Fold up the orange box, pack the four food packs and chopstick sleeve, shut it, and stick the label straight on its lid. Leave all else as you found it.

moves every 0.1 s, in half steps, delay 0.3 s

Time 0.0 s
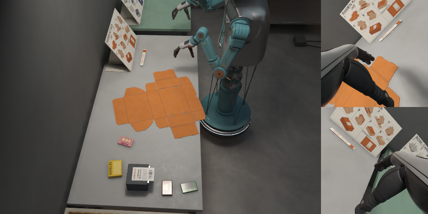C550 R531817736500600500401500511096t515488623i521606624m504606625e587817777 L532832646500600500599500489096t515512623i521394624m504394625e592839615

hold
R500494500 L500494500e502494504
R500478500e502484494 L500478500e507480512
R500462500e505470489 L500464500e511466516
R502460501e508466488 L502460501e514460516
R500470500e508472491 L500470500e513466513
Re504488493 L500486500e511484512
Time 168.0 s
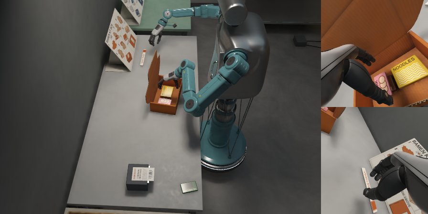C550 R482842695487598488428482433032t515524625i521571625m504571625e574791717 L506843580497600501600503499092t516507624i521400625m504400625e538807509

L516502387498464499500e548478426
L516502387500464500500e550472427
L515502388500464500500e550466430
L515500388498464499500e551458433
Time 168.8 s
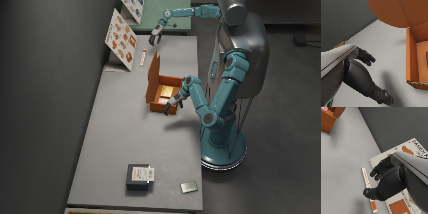C550 R482842695487598488428482433032t515524625i521571625m504571625e574791717 L512843532498600500587502549092t516507624i521400625m504400625e558797477

L516500387498464499500e546428458
L516500387498464499500e542422465
L515500388500466500500
L515500388500466500500
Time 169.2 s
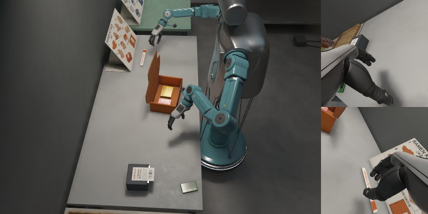C550 R482842695487598488428482433032t515524625i521571625m504571625e574791717 L516843508499600499572501570092t516507624i521400625m504400625e569784465

L517500389500464500500
L516500387497464501500
L516500387497464501500
L516500387500464500500
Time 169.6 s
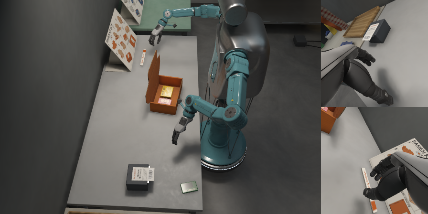C550 R482842695487598488428482433032t515524625i521571625m504571625e574791716 L519843485499600499552501585092t516507624i521400625m504400625e578767459

L515498388500464500500
L517498389500466500500
L517500389500466500500
L516500387498464499500
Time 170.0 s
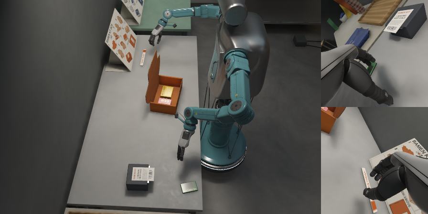C550 R482842695487598488428482433032t515524625i521571625m504571625e574791716 L522843464499600499531502595092t515507624i521400625m504400625e582755457

L516506391498464499500
L514514402500464500500
L511538436500468500500
L504556472497474501500
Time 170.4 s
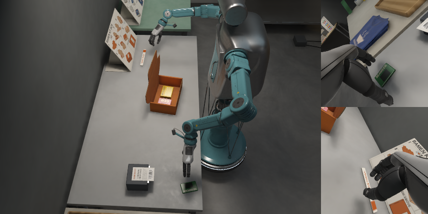C550 R482842695487598488428482433032t515524625i521571625m504571625e574791716 L525843440500600499505501600092t515507624i521400625m504400625e584751457

L502544494497486501500
L500516500498494499500
hold
hold
